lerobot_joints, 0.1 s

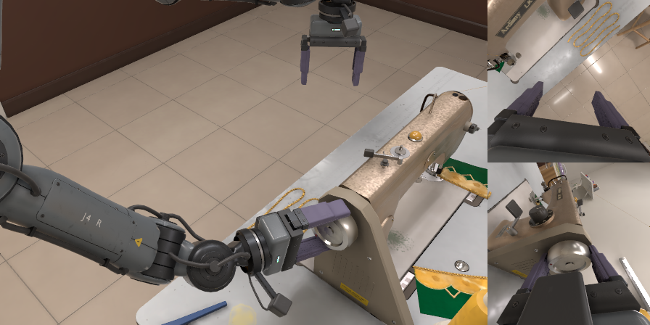R joints -9 44 -48 76 38 31 -35, 425 -305 936, 92 40 -6, 10 -9 99, 76. L joints 12 -6 -27 91 29 -102 85, 462 44 998, 0 -12 -99, -100 7 -1, 94. Torso joints 633. Base. Camera 292 -786 1485, -1 76 -65, 100 0 -1
{"right_j1.pos": -9.2, "right_j2.pos": 43.7, "right_j3.pos": -47.8, "right_j4.pos": 76.2, "right_j5.pos": 37.7, "right_j6.pos": 31.0, "right_j7.pos": -35.2, "right_grip.pos": 81, "left_j1.pos": 11.6, "left_j2.pos": -6.2, "left_j3.pos": -26.9, "left_j4.pos": 90.6, "left_j5.pos": 29.2, "left_j6.pos": -101.9, "left_j7.pos": 84.9, "left_grip.pos": 100, "t1.pos": 632.7, "forward.pos": 0.0, "left.pos": 0.0, "turn_left.pos": 0.0}

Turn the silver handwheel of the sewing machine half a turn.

{"right_j1.pos": -8.0, "right_j2.pos": 41.0, "right_j3.pos": -48.4, "right_j4.pos": 71.6, "right_j5.pos": 41.5, "right_j6.pos": 35.5, "right_j7.pos": -41.0, "right_grip.pos": 70, "left_j1.pos": 11.6, "left_j2.pos": -6.3, "left_j3.pos": -26.9, "left_j4.pos": 90.5, "left_j5.pos": 29.2, "left_j6.pos": -101.8, "left_j7.pos": 84.9, "left_grip.pos": 100, "t1.pos": 632.8, "forward.pos": 0.0, "left.pos": 0.1, "turn_left.pos": 0.0}
